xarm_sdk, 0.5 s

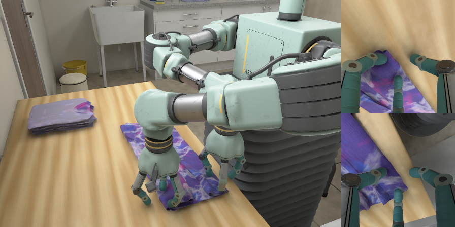R 322 182 19, 0 0 -100, -51 86 0, 46, tips 0 -32 147, 27 16 146, -27 15 146. L 490 182 18, 0 0 -100, 100 2 0, 47, tips 0 32 147, 27 -15 146, -27 -16 147. Base. Camera 637 631 509, -32 -81 -49, -93 36 0
right.set_servo_cartesian([322.1, 182.2, 19.3, -180.0, 0.1, -149.0])
right.set_gripper_position(278)
right.move_thumb(0.0, -31.6, 146.7)
right.move_index(27.0, 15.6, 146.3)
right.move_middle(-26.7, 15.5, 146.4)
left.set_servo_cartesian([490.0, 182.1, 18.3, -179.9, 0.2, 91.1])
left.set_gripper_position(281)
left.move_thumb(0.0, 32.0, 146.7)
left.move_index(27.2, -15.4, 145.8)
left.move_middle(-27.0, -15.7, 146.6)
base.move(0.0, 0.0, 0.0)

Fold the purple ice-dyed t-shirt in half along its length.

right.set_servo_cartesian([322.7, 182.2, 15.1, -180.0, 0.1, -149.0])
right.set_gripper_position(239)
right.move_thumb(0.0, -26.4, 146.5)
right.move_index(23.0, 13.6, 146.3)
right.move_middle(-23.7, 13.5, 147.0)
left.set_servo_cartesian([490.1, 182.2, 15.3, -179.9, 0.2, 91.1])
left.set_gripper_position(246)
left.move_thumb(0.0, 27.0, 146.7)
left.move_index(24.3, -13.6, 147.0)
left.move_middle(-23.9, -13.8, 147.2)
base.move(0.0, 0.1, 0.0)
